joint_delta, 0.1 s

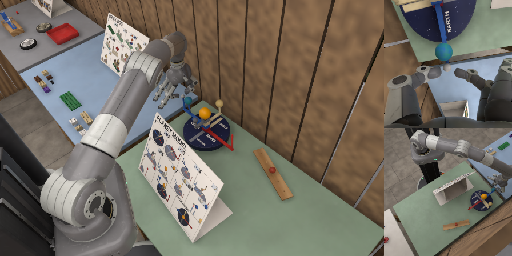R joints -46 72 22 49 -43 74 -145, 483 606 906, -1 0 -100, -99 -14 1, 27, tips 0 -26 158, 30 122 159, 0 24 160, -30 123 158. Torso joints 862. Base. Camera 267 -456 1881, 15 65 -75, 94 -32 -9

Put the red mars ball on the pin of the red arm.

R523457503552505492504503t500498500i500502497m500501500r500501499
